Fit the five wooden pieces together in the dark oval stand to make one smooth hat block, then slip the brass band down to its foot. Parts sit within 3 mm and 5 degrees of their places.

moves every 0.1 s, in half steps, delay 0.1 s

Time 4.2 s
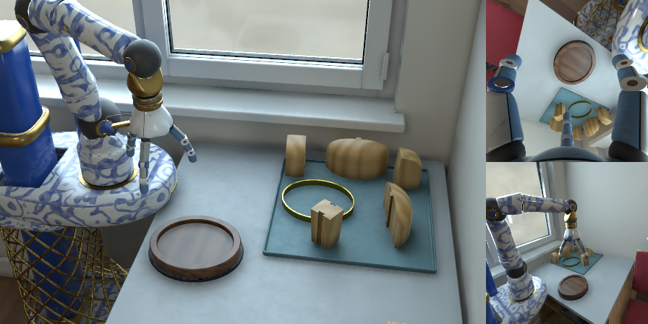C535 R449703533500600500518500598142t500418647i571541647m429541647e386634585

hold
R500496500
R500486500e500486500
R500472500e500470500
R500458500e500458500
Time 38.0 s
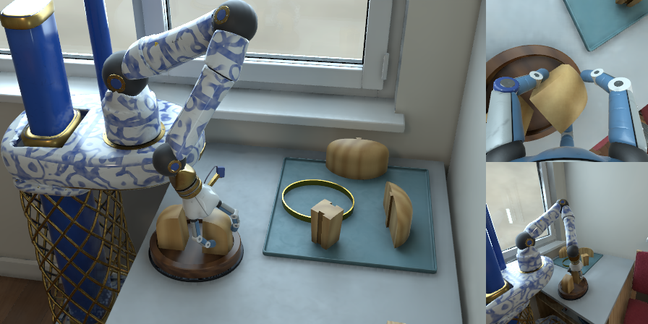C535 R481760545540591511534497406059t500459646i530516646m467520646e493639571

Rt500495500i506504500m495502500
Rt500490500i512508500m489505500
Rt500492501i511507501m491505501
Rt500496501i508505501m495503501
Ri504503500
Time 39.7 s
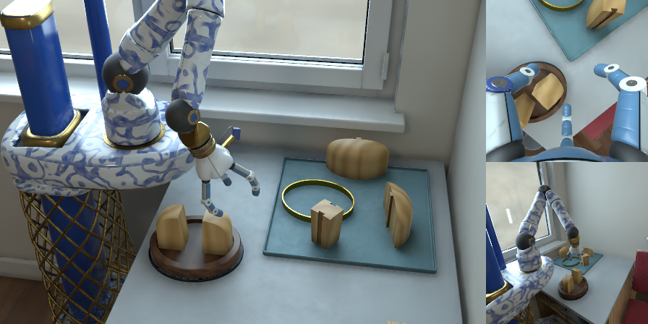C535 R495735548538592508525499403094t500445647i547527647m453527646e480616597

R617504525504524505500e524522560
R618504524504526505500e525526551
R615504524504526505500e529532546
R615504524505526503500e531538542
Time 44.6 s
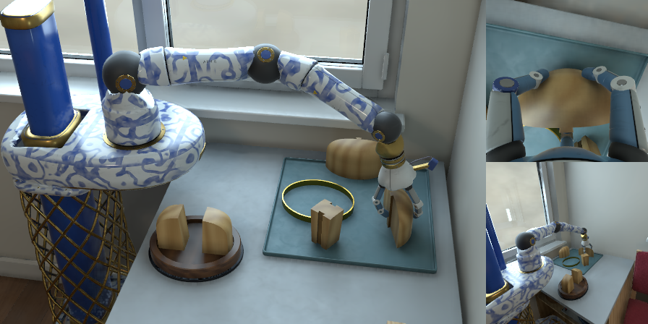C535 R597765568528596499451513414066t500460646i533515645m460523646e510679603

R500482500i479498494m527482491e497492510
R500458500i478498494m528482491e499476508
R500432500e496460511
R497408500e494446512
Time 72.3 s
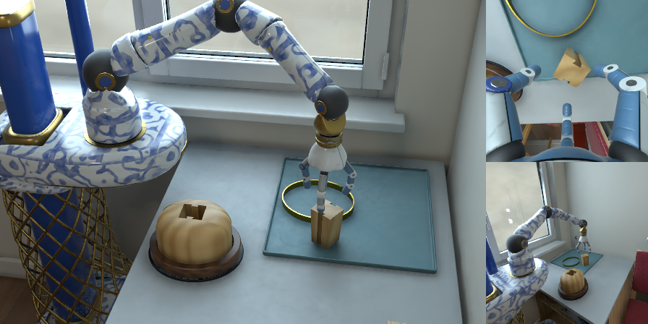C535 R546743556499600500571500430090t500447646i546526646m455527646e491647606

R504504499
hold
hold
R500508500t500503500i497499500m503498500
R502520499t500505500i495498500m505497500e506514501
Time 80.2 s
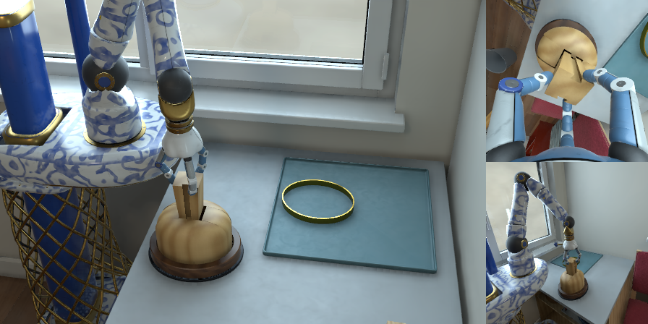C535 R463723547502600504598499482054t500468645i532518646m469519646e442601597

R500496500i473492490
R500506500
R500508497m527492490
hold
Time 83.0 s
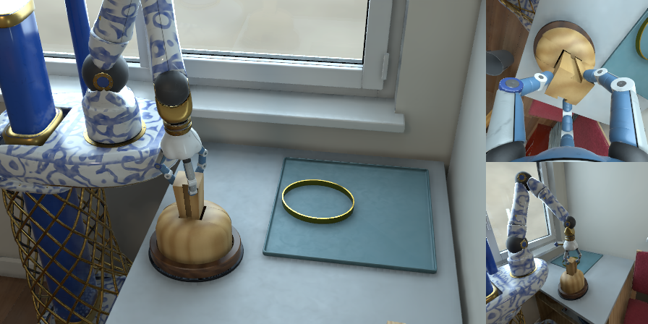C535 R463724547504600506598497482055t500468645i532519646m469519646e443602596

R501504507491500502500i472494490
R502504509491500502500
R501506507491500502500
R499508506m527494490
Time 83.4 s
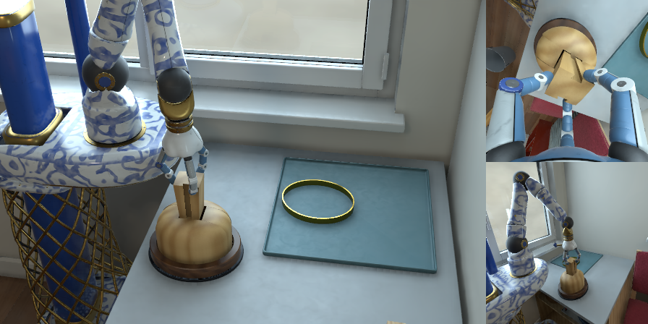C535 R464725548503600501598497482055t500468645i532519646m469519646e441601598

R501508504496500501500t500506498
hold
hold
hold
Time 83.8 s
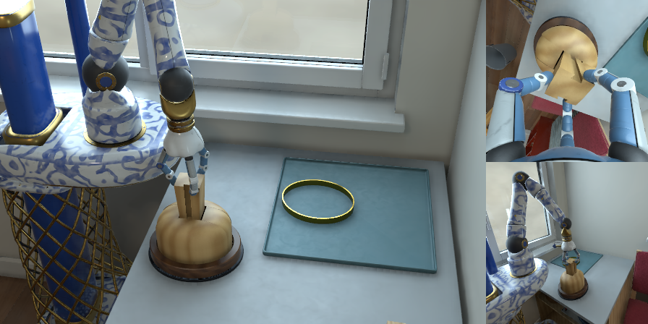C535 R464726549502600498598497482055t500468645i532519646m469519646e442601599

R500514500
R500530500
R500546500m527494491
R500556500
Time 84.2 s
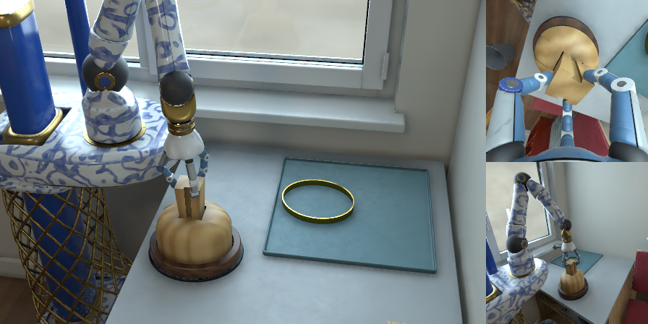C535 R464730549502600498598497482055t500468645i532519646m469519646e447604596

R499558498
R500552497m528494490
R500538500m528493490
R500522500
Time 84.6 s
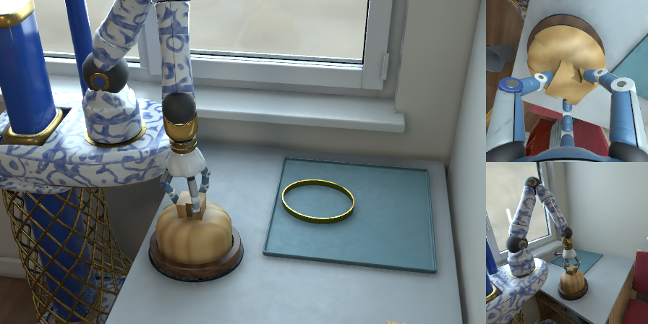C535 R464742549502600499598498482055t500468645i532519646m469519646e455609588

R498510501
hold
Ri472494490
hold
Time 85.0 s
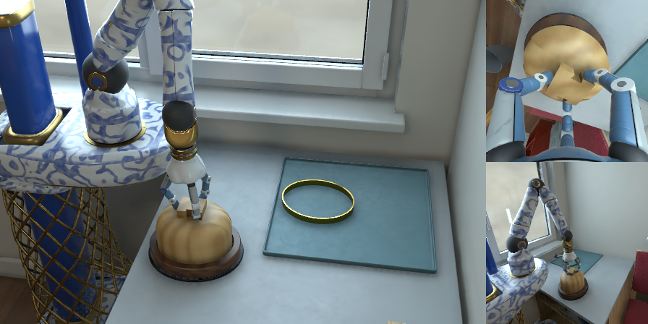C535 R464744549502600498598497482055t500468645i532519646m469519646e456609587

Rt500504499i480492494m521495494
Rt500501500i492498499m507498499
R500496500t500499500i500501500m499500500
Rt500499500i501501500m499501500
Rt500498500i501501500m499501500
Rt500498500i501501500m499501500
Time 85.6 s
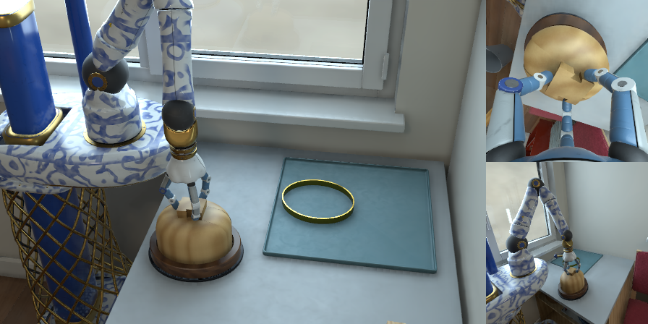C535 R464744549502600498598497482059t500466646i534520646m466520646e455609587

Rt500496500i502502500m498502500
Rt500494500i502501500m498501500
Rt500495501m498501500
Rt500496501
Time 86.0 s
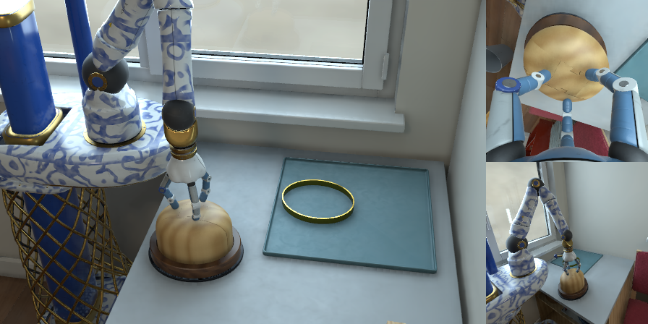C535 R464744549502600498598497482065t500461646i535521646m465521646e455609587

hold
R502500499t500502500i498499500m502498500
R503498498t500508500i493496500m507495500
R506498498t500512500i490494500m510494500
Rt500512500i490494500m510494500
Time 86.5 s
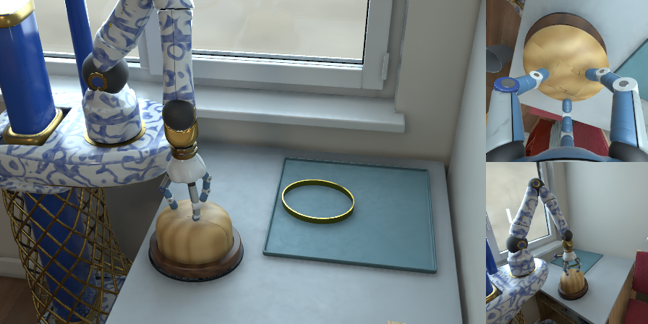C535 R464744549502600498598497482058t500463647i532519646m468518646e456609588

Rt500511500i490494500m510495500
Rt500504499i495497499m506497499
R500500500t500501500i500499500m501500500
R502502499t500501500i500499500m500499500
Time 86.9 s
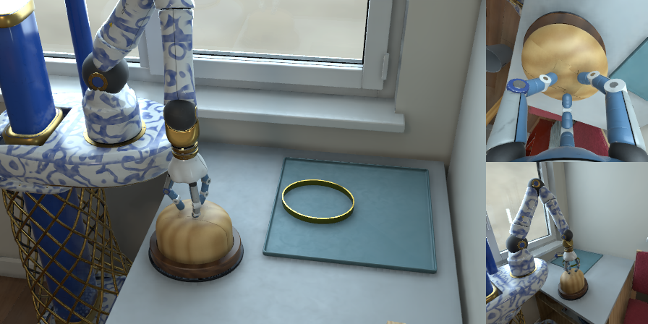C535 R464744549502600498598497482036t500474646i522513646m478513646e456609588

R502504499t500508498i491495497m509495497
R500506500t500501500i499500500m501499500
R498506501t500503499i497499499m503498499
R499506498t500507497i491495496m509495496
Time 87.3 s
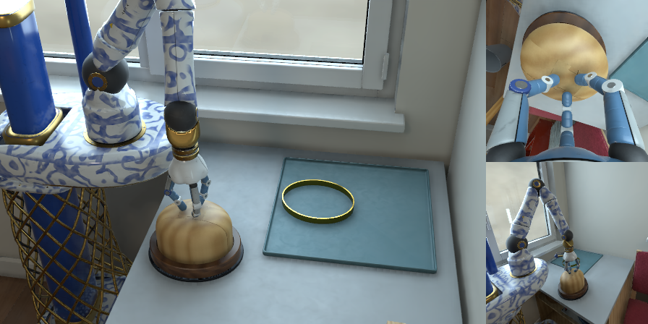C535 R465745549502600498598497482029t500477646i520511645m481511645e457610587

R499506498t500499501i501501501m498501501
Rm497502502
R501496502t500494503
R501476502t500493503i503502502e493490523
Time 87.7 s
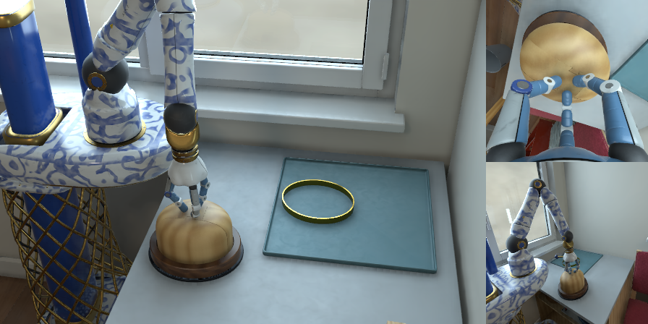C535 R465745548502600498598497482028t500479645i519511646m480511646e457610586

R498458501t500494502e480482536
R498466501t500498500
Rt500501500
hold
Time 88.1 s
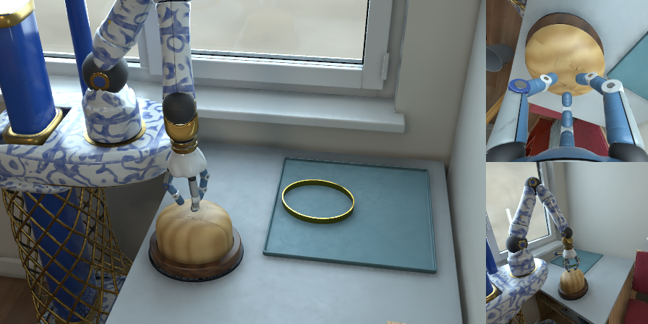C535 R464739549503600498598497482033t500474647i521512647m480512647e454607591

hold
R500496500
R500494500
hold
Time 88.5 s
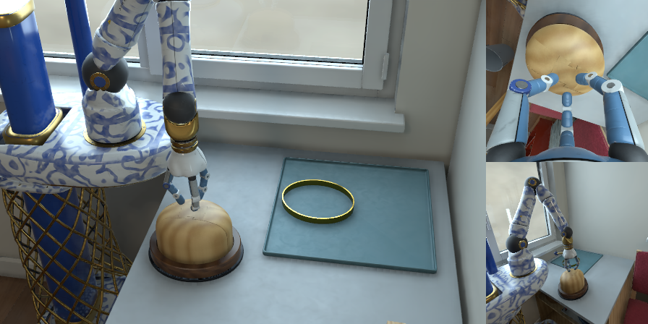C535 R464739548502600498598497482032t500476647i521512647m480512647e453607592

R500498500
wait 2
Rt500499500i501500500
Rt500487503i511506503m488507503
Rt500460503i536521503m464521503
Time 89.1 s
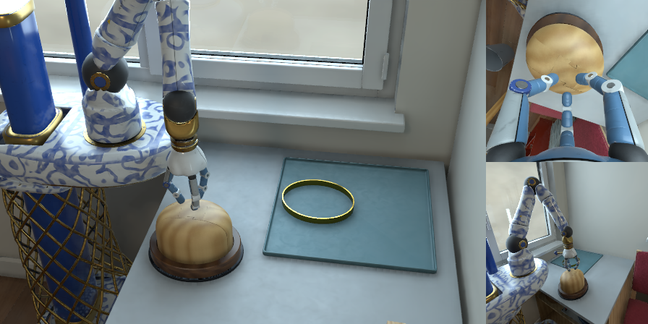C535 R464738548502600498598497482036t500474648i523513647m478513647e453607592

Rt500436494i560535492m439535492
Rt500434482i558534484m442534484
Rt500453478i543525479m457525479
Rt500474482i524513483m477513483
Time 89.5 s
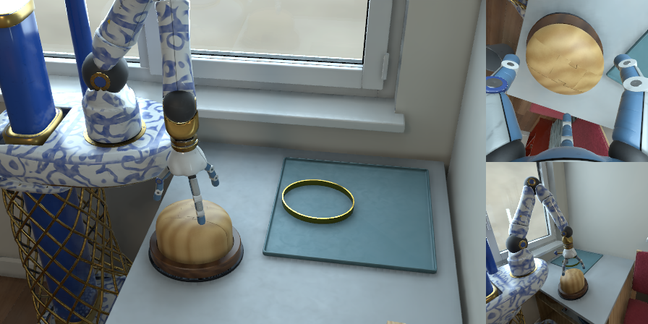C535 R464738548502600498598497482142t500402636i584549638m416549638e453607592

Rt500489491
hold
hold
hold
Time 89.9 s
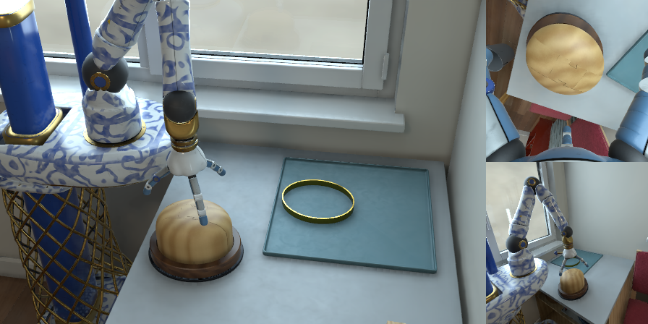C535 R464738548502600498598497482142t500391628i595555629m407554631e453607592

R509502505t500501500i499500500m498501498
R523506513m498501499
R545512525
R563516535502498499500
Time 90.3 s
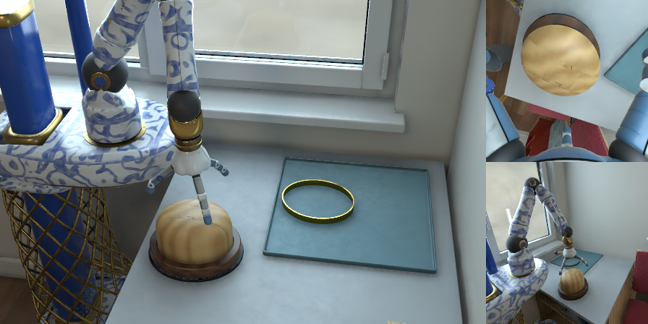C535 R469740551502600498598497482142t500392627i593554631m405555629e456608594

R580520544503496500500i502501499
R592522549501496502500
R598524553500496500500e548536548
R595524553502496499500e544536547
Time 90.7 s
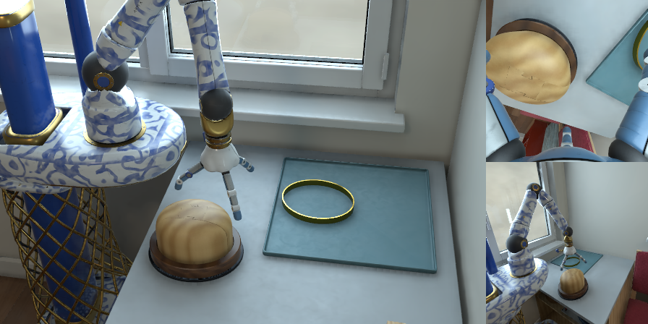C535 R488745561501600499599499485142t500392628i595555629m405555629e466614602

R595524553502494499500
R596524551502494499500
R598524553
R595522553502496499500
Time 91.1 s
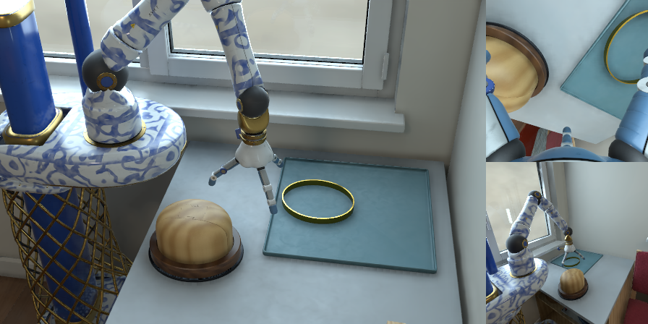C535 R507750572500600499599499488142t500392628i595555629m405555629e475623611

R596524551502494499500
R595524550e537556537
R595526550500496500500
R594528551500494500500
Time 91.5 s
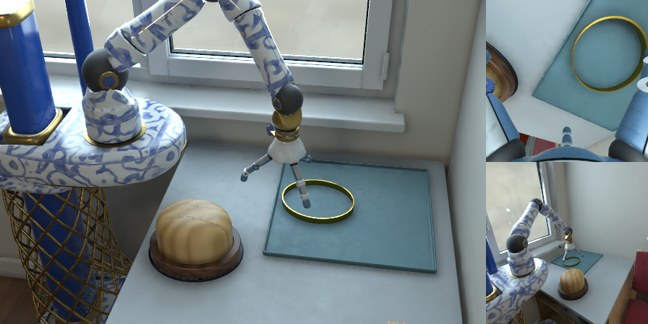C535 R527755583499600500600501491142t500392628i595555629m405555629e482635620

R586530544
R572530537
R548526526500498497500
R528520513
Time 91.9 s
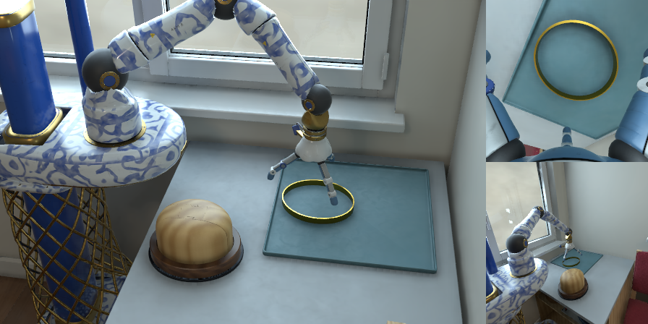C535 R542762592499600500600501493142t500392628i595555629m405555629e488647623

R512510503
hold
hold
hold
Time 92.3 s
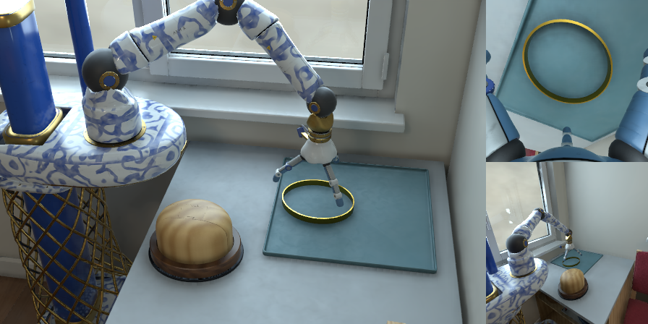C535 R544763592500600500600500493142t500392628i595555629m405555629e489649623

hold
R500512500
R497528500
R497550500
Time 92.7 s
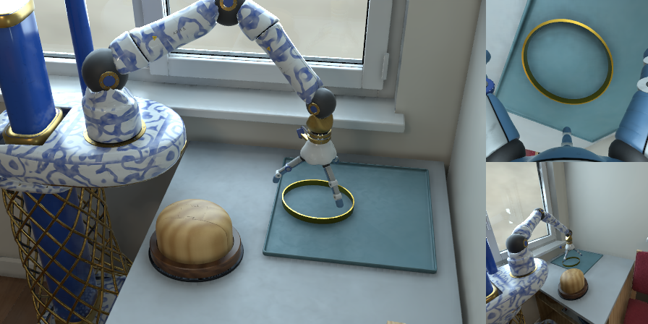C535 R543766592500600500600500493142t500392628i595555629m405555629e489650622

R497562500
R499554498
R500536500
R500518500e502514503
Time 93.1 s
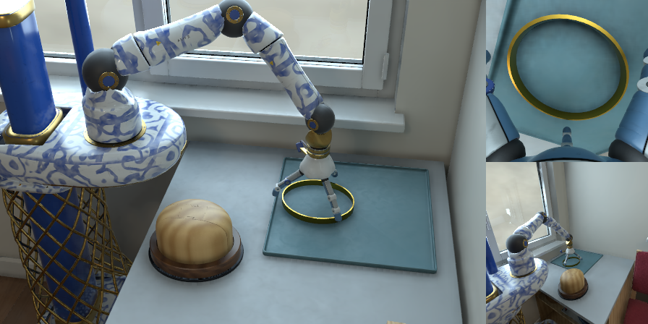C535 R543777592499600500600501493142t500392628i595555629m405555629e492657621

R500506500500500497500e501506504
R500500500
hold
Rt500504503i498499501m502499501
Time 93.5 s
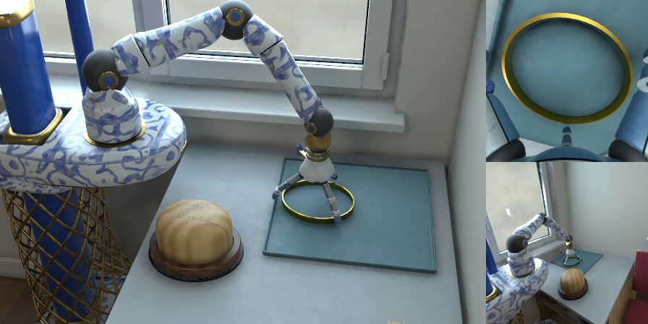C535 R543777592501600500600499493142t500392628i595555630m405555630e492658621

Rt500509508i492496505m508496505
Rt500513511i489494507m511494507
Rt500511509i490494507m510494507
Rt500506505i490494508m510494508
Rt500502501i499499501m502499501
